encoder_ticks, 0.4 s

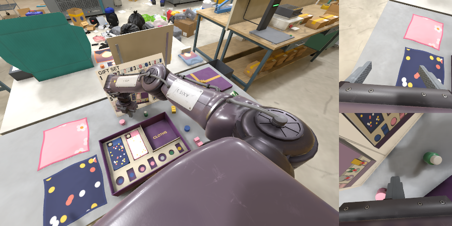R joints 80 5 -126 31 -60 25 1, 633 -177 34, 0 0 -100, -82 -58 0, 0. L joints 1 -1 27 134 66 -107 -87, 411 403 237, 64 0 -77, 0 -100 0, 110. Torso joints 816. Base. Head -41 53. Camera 112 -48 698, 45 -40 -80, -66 -75 0
2961,2106,612,2404,1370,2332,2060,0,2055,2032,2355,3571,2802,829,1053,110,816,0,0,2048,1580,2652

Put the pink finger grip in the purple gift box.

2981,2068,604,2403,1353,2346,2040,47,2056,2032,2355,3571,2802,829,1053,110,816,0,0,2048,1580,2652
